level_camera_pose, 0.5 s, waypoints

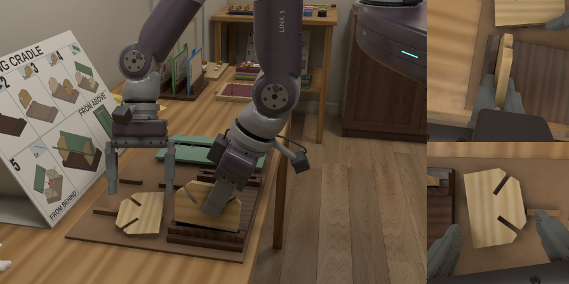R -131 430 763, 0 94 -34, -100 0 1, 92. L 0 413 674, -40 91 9, 22 0 98, 12. Base. Camera 487, 0 41 91, 100 0 0
R467607441500594466400500501092 L500603418460591509522500598012 B500500500

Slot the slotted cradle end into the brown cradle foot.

R467614439500594466400500501092 L500605418463593508522500598000
